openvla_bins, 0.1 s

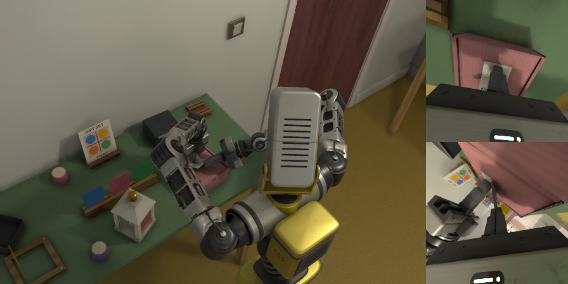R -22 76 1870, -92 36 13, 38 85 35, 0. L -78 63 1917, -7 64 76, 71 -50 49, 0. Base. Camera 1592, 7 -64 -76

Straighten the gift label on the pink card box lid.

128 128 128 128 128 128 2 128 128 128 128 128 128 0 128 128 128
